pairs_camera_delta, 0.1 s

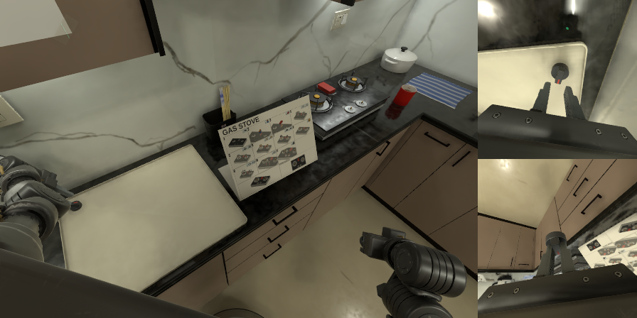R 354 215 580, 14 12 98, -97 -18 16, 13. L -632 146 803, 33 54 77, -26 -73 63, 27. Base. Camera 772, 0 -65 -76

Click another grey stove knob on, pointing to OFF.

R: position x=+0 y=+0 z=+0 grip=-6 | L: position x=+1 y=+3 z=+4 rotation rx=+0.0 ry=+0.3 rz=+0.4 | base forward=+0 left=+0 turn_left=+0.0
